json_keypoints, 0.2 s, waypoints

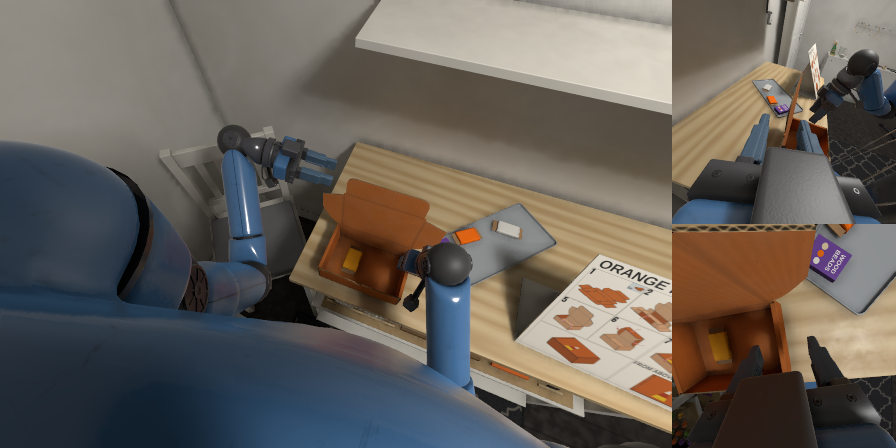R 386 -75 113, 29 8 -95, 2 -100 -7, 65. L 474 197 274, 19 -95 -24, -98 -20 2, 40. Base. Camera 92 25 767, 45 18 -87, 37 -93 0
{"right": {"points": [350.9, -84.1, 227.2, 384.7, -32.9, 115.7, 386.6, -117.2, 109.6]}, "left": {"points": [451.8, 311.0, 303.4, 444.7, 190.7, 274.8, 504.0, 202.7, 273.6]}, "base": [0.0, 0.0, 0.000]}

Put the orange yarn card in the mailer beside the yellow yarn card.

{"right": {"points": [350.0, -139.4, 226.6, 384.3, -93.1, 113.2, 384.6, -177.6, 110.3]}, "left": {"points": [451.7, 310.7, 303.4, 444.6, 190.5, 274.8, 503.9, 202.5, 273.7]}, "base": [-0.1, 0.0, 0.000]}
